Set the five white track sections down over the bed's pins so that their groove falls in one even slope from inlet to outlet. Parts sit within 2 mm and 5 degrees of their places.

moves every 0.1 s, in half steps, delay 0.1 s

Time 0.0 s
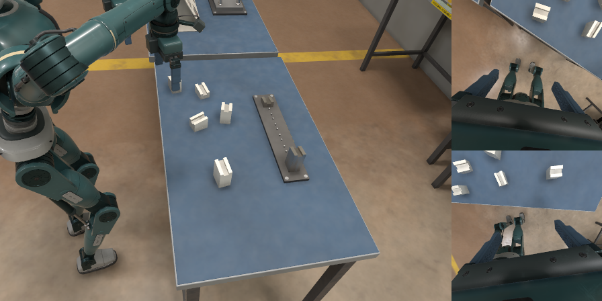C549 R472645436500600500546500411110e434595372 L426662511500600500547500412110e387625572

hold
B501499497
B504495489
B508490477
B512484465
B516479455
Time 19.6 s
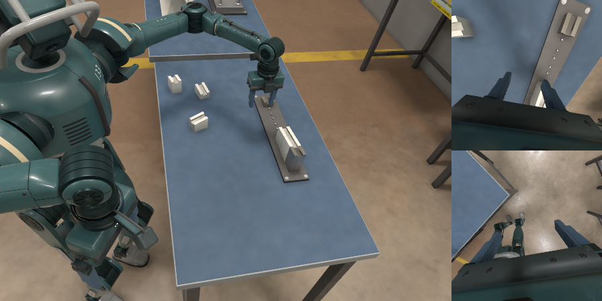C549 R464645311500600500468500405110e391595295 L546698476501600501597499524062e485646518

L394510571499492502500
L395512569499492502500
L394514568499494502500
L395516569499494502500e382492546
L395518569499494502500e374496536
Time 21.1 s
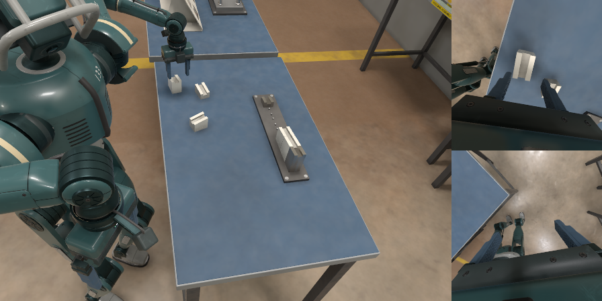C549 R464645311500600500468500405110e391596295 L468712527501600500592499539062e396640534

hold
hold
hold
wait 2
L494518505502500501500
L488536511503498502500
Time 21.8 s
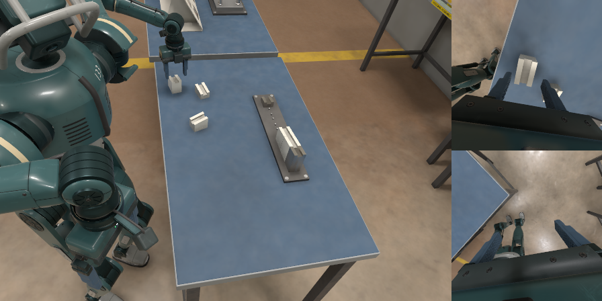C549 R464645311500600500468500405110e391595295 L467713528500600500592500540062e394640532

L489544509
L495540504502500501490
L500530500
L500518500
L500508500
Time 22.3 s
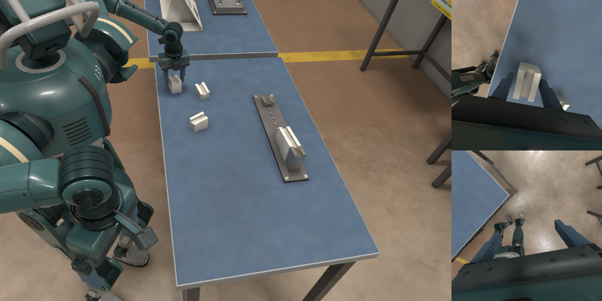C549 R464645311500600500468500405110e391595295 L465723529499600502592500540052e396640533

hold
hold
L500500500500500500483
hold
hold
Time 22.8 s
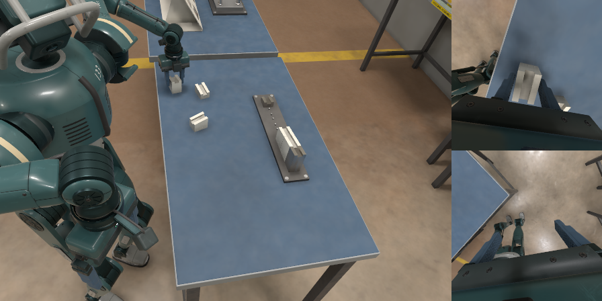C549 R464645311500600500468500405110e391595295 L465724529499600502592500540043e396641534

hold
hold
hold
L508474496e498500499
L518448491e504498501
L546434475500502500500e530500513
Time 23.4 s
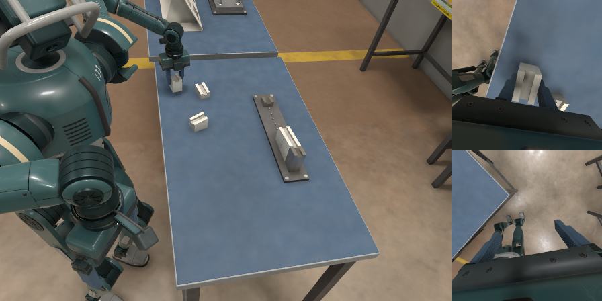C549 R464645311500600500468500405110e391595295 L466720529499600502592500540040e396641534

L572434462499506502500e569500527
L593448452499506502500e596508533
L601464448500506500500e612512530
L606478444500506500500e628514522
L609484443501506498500e629510513
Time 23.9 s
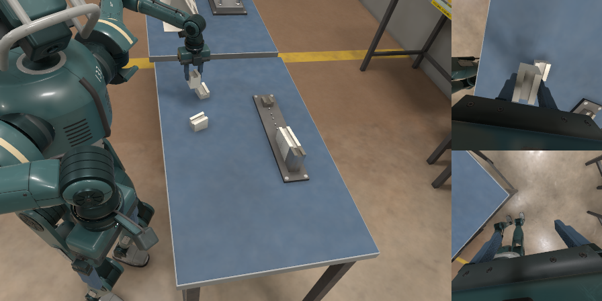C549 R464645311500600500468500405110e391596295 L484708519498600501593501537040e414642540

L606494444500506500500
L607496445499508497500
L606502444500508500500
L607506445500506500500
L609508443501506498500
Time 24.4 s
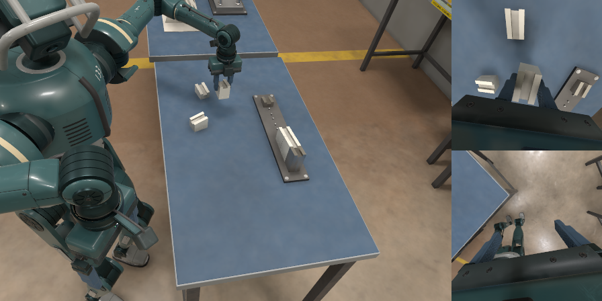C549 R464645311500600500468500405110e391595295 L516706503498600502595502530040e448644539

L607510445499506497500
L607512445499508497500
L607514445499508497500e601508433
L607518445501506498500e595504424
L606520446501506498500
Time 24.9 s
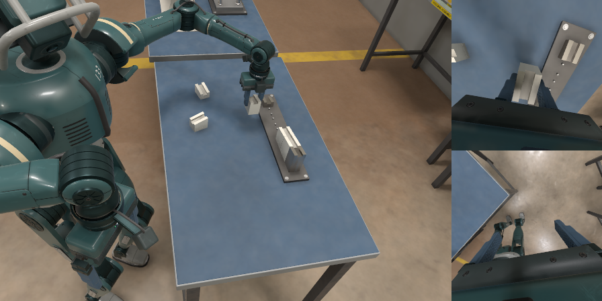C549 R464645311500600500468500405110e391595295 L544710488498600501597501525040e477648525

L599522451501506498500
L587524457499506497500
L566522470
L543520483
L521512495501502498500
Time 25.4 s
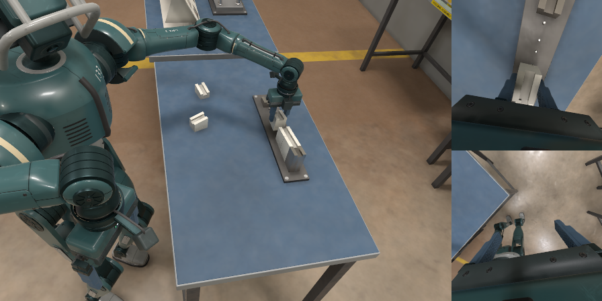C549 R464645311500600500468500405110e391595295 L566716477498600501598501521040e496651503

hold
L501498503
hold
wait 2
L500502493
L501506484499500497500
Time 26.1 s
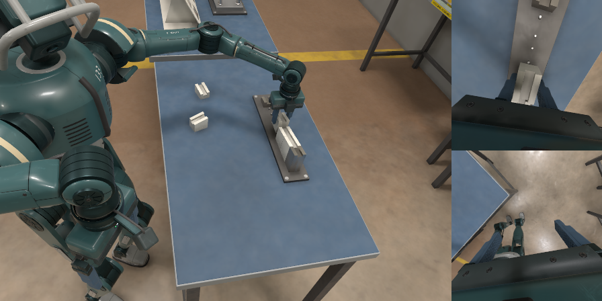C549 R464645311500600500468500405110e391595295 L567717476499600502598501520040e498652499

L501508484
L501506491
L501508496
L499510497
L500512500
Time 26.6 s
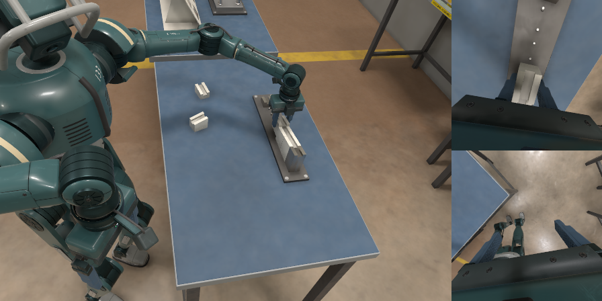C549 R464645311500600500468500405110e391595295 L568719474500600501598500520040e498653498

L500510500
L500506500
hold
hold
L500500500500500500522
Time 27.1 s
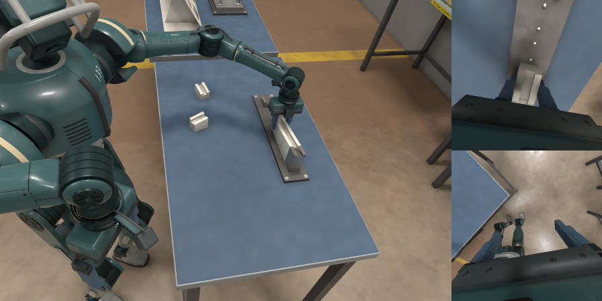C549 R464645311500600500468500405110e391595295 L568721474500600502598500520040e498654498

hold
hold
hold
hold
hold
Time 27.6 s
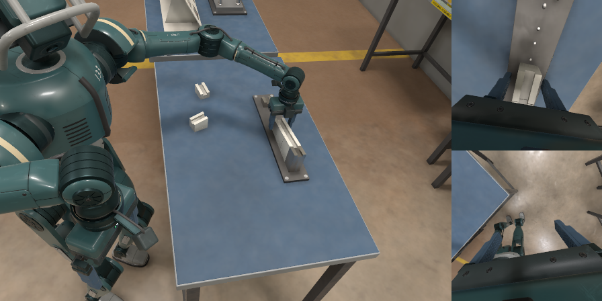C549 R464645311500600500468500405110e391595295 L568721474500600502598500520062e498654498

L500474500
L497446501
L484416502500506500500e494460523
L464408502502516501500e480454540
L433424503500532500500
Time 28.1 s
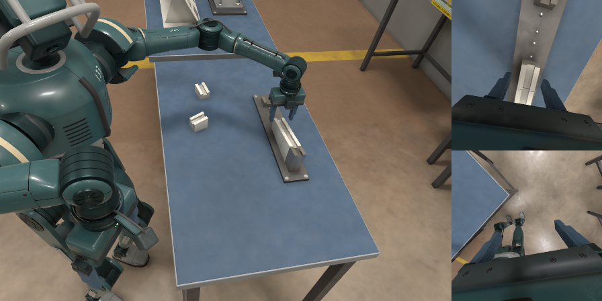C549 R464645311500600500468500405110e391595295 L567711474500600501598500518062e497650501

L406454504499544502500
L388478504499552502500
L384494504499556502500
L381506504499556502500
L381514504499556502500
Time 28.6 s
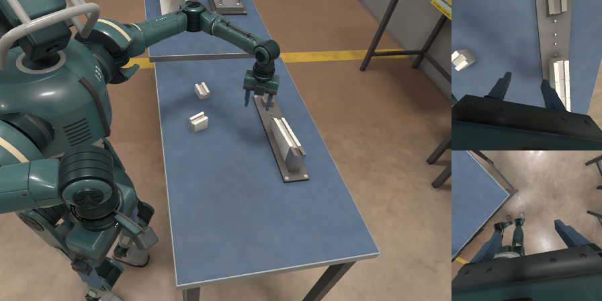C549 R464645311500600500468500405110e391595295 L540699474501600501597499474062e484645519

L384520504501554503500
L384526504501554503500
L385532502499554502500
L388536501498552503500
L400540502498548503500
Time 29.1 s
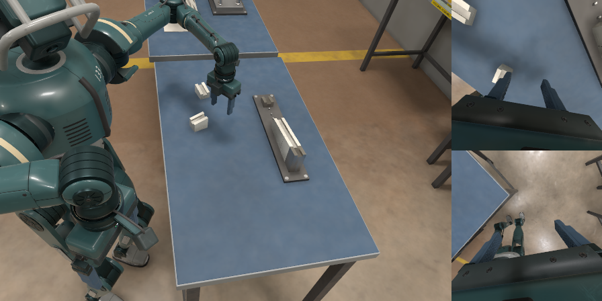C549 R464645311500600500468500405110e391595295 L510705475501600500573499432062e465646532

L414542502499540502500
L441540501499528502500
L464534500501516503500
L486520500
L496506499500502500500
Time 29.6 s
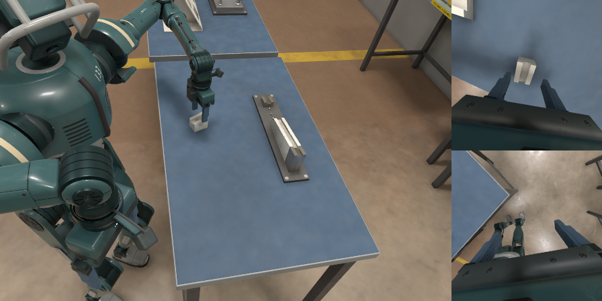C549 R464645311500600500468500405110e391595295 L494714475500600500553500415062e455645537

hold
L500500500
L502504501
L502520508
L501536513503500499500
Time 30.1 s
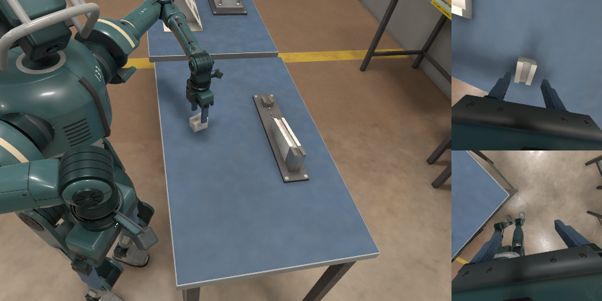C549 R464645311500600500468500405110e391595295 L494716475500600500552500415062e454645537

L500546510
L501546503501500498490
L502532501
L501518498500500500500
hold
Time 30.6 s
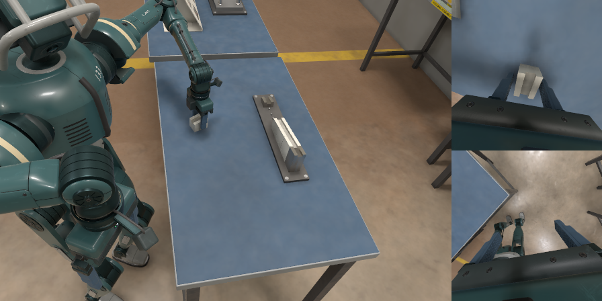C549 R464645311500600500468500405110e391595295 L494726477501600501552501415052e456646536

L500502500
hold
L500500500500500500483
hold
hold
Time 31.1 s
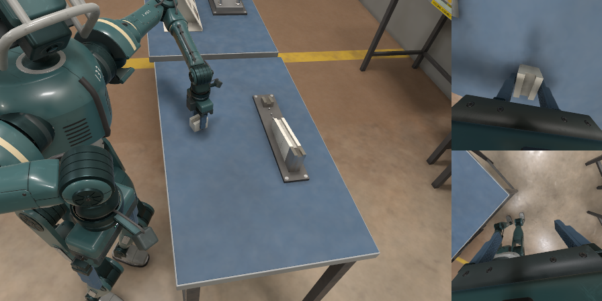C549 R464645311500600500468500405110e391595295 L494727477500600502552501415040e457647536

hold
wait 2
L518484502500514500500
L540468508500530500500
L569462513500552500500
L591464516500570500500
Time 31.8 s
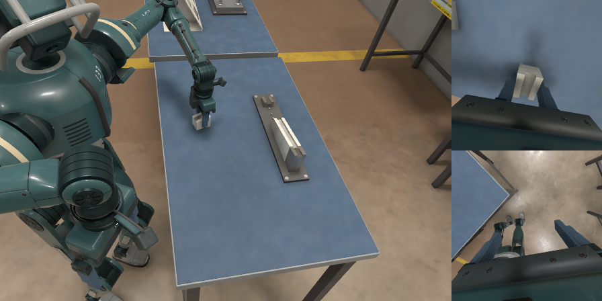C549 R464645311500600500468500405110e391595295 L498723478500600501543501410040e457647536

L604470517500580500500
L606476519500582500500e550500476
L606482519500584500500e555498472
L604486517501582498500e555498469
L604490517501582498500
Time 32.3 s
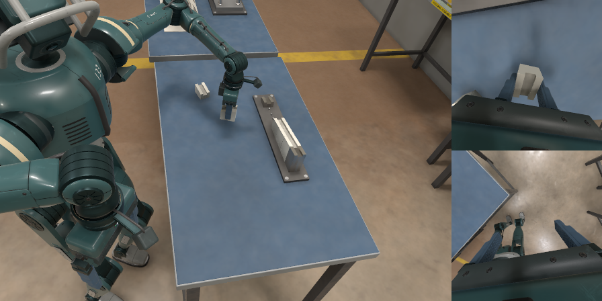C549 R464645311500600500468500405110e391595295 L523716482499600500476500403040e469647530

L604490517500582500500
L606494519500584500500
L603500519501582498500
L597508517502576497500
L584514516502566497500
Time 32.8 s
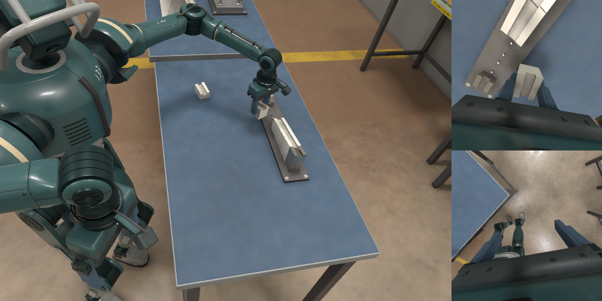C549 R464645311500600500468500405110e391595295 L550715487498600500417499445040e484649518

L560522512503548499500
L538524509503530499500e525506464
L518516502501514498500
L506504502
hold
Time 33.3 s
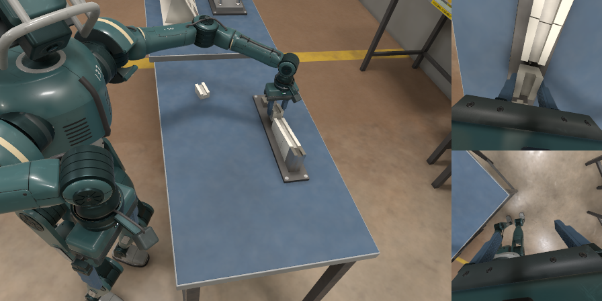C549 R464645311500600500468500405110e391595295 L564719490499600502402499480040e493651507

hold
L500504490500502500500
L499508480497502501500
L502510479
L502510489
